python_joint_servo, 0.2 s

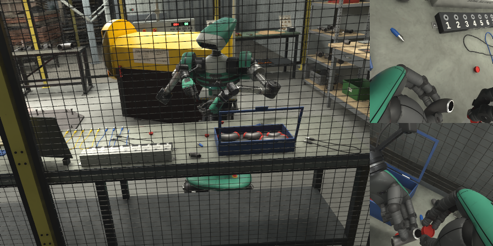R joints 52 27 -27 121 45 -88 36, 513 -51 220, 13 33 -94, 93 30 23, 12, tips 15 32 124, 23 57 125, 5 61 125, -10 42 56, -22 42 51. L joints 71 37 -58 93 95 -65 79, 522 -15 157, -41 -84 -36, -75 9 65, 14, tips 15 -32 124, 23 -60 125, 6 -61 125, -10 -43 56, -22 -42 51. Torso joints 241. Base. Camera 2191 346 809, -88 -25 -40, -25 97 -6
right.servo_j([0.916, 0.471, -0.463, 2.103, 0.777, -1.538, 0.631])
right.gripper.move(0.012)
right.move_thumb(0.015, 0.032, 0.124)
right.move_index(0.023, 0.057, 0.125)
right.move_middle(0.005, 0.061, 0.125)
right.move_ring(-0.010, 0.042, 0.056)
right.move_little(-0.022, 0.042, 0.051)
left.servo_j([1.235, 0.652, -1.016, 1.617, 1.666, -1.142, 1.376])
left.gripper.move(0.014)
left.move_thumb(0.015, -0.032, 0.124)
left.move_index(0.023, -0.060, 0.125)
left.move_middle(0.006, -0.061, 0.125)
left.move_ring(-0.010, -0.043, 0.056)
left.move_little(-0.022, -0.042, 0.051)
torso.move(0.241)
base.move(0.000, 0.000, 0.000)

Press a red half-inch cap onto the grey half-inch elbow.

right.servo_j([0.899, 0.466, -0.472, 2.093, 0.764, -1.516, 0.629])
right.gripper.move(0.000)
right.move_thumb(0.016, 0.045, 0.120)
right.move_index(0.023, 0.052, 0.123)
right.move_middle(0.006, 0.055, 0.123)
right.move_ring(-0.011, 0.042, 0.057)
right.move_little(-0.021, 0.041, 0.052)
left.gripper.move(0.000)
left.move_thumb(0.018, -0.056, 0.115)
left.move_index(0.021, -0.046, 0.120)
left.move_middle(0.006, -0.050, 0.119)
